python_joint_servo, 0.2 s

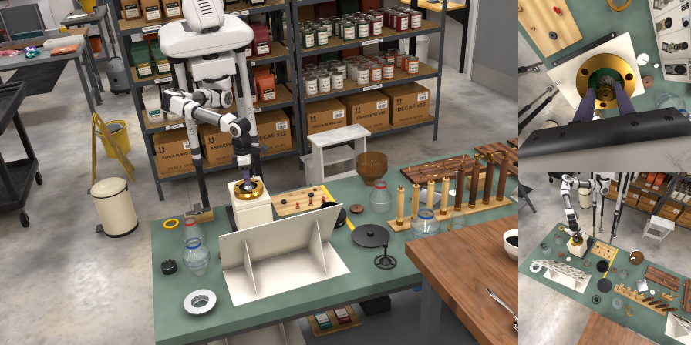R joints 44 109 -100 89 -70 82 143, 794 2 239, -2 0 -100, 98 -19 -2, 34. Torso joints 675. Base. Camera 2341 -200 1117, -87 14 -48, 22 97 -12
arm.servo_j([0.770, 1.901, -1.740, 1.560, -1.223, 1.427, 2.493])
arm.gripper.move(0.034)
torso.move(0.675)
base.move(0.000, 0.000, 0.000)

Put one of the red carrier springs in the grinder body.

arm.servo_j([0.770, 1.913, -1.729, 1.550, -1.209, 1.442, 2.486])
